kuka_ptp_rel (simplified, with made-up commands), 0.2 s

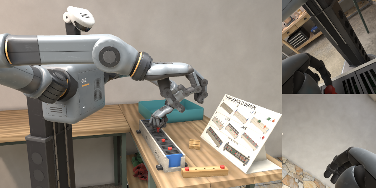R joints 51 117 -40 117 124 -24 -8, 588 -343 425, 45 22 -87, 79 37 50, 31, tips 17 23 124, 26 71 124, 6 70 124, -13 40 66. L joints 33 87 -44 121 122 -83 -99, 368 270 106, -1 -2 -100, 71 71 -3, 5, tips 17 -30 107, 25 -59 109, 6 -45 64, -14 -42 56. Torso joints 682. Base. Camera 645 -904 565, -30 93 -21, 95 31 0

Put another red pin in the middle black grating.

R: PTP_REL {A1 0.04, A2 0.11, A3 -0.05, A4 0.03, A5 0.20, A6 0.03, A7 -0.15}
L: PTP_REL {A1 -0.45, A2 -0.05, A3 -0.25, A4 0.11, A5 -0.46, A6 0.45, A7 -0.24}
L: GRIP(0.0)
L: SET_thumb({thumb_x 0.3, thumb_y -2.0, thumb_z 0.0})
L: SET_index({index_x 0.0, index_y 1.1, index_z 0.0})
L: SET_middle({middle_x 0.0, middle_y 0.0, middle_z -0.9})
